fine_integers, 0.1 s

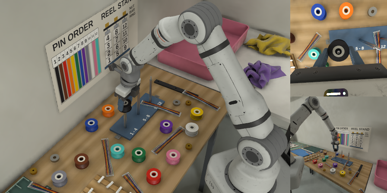R 322 -498 936, 10 -13 -99, -81 -59 0, 55. Base. Camera 627 495 1896, -27 -70 -66, -93 36 1
32228,-49834,93616,27303,-13842,2275,5473,0,0,0

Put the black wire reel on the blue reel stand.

32227,-49876,92437,27956,-14193,335,5000,0,0,1
